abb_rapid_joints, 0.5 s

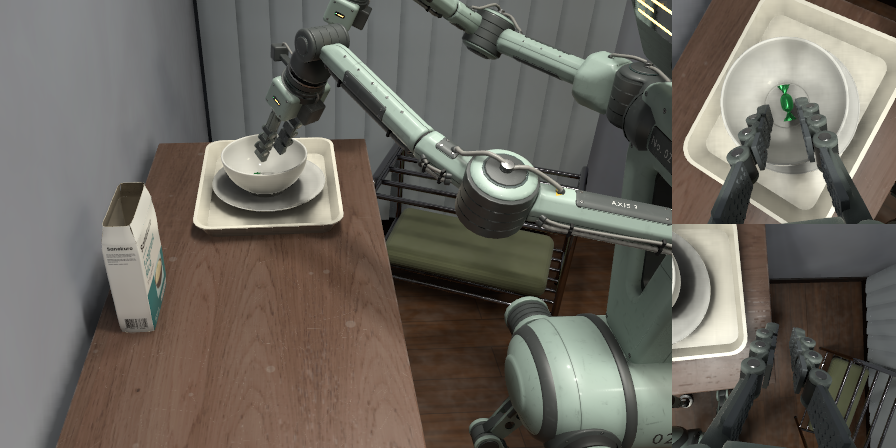R joints 90 61 -56 90 -110 107 35, 614 -431 950, 38 -15 -91, -26 -96 5, 15. L joints 96 -9 -72 48 -102 77 7, 696 -212 901, 33 -38 -86, -76 -65 -1, 28. Torso joints 217. Camera 649 818 1443, -5 -82 -56, -100 6 0
T_ROB_R: MoveAbsJ [89.7,60.6,-56.0,89.5,-109.6,107.1,34.8], vmax, fine, tool0;
T_ROB_R: g_MoveTo 15.0;
T_ROB_L: MoveAbsJ [95.9,-8.9,-71.7,48.0,-101.7,76.8,6.7], vmax, fine, tool0;
T_ROB_L: g_MoveTo 27.8;
Set_torso [216.7];

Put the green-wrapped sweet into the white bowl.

T_ROB_L: MoveAbsJ [98.0,4.3,-69.3,73.9,-99.2,84.5,19.8], vmax, fine, tool0;
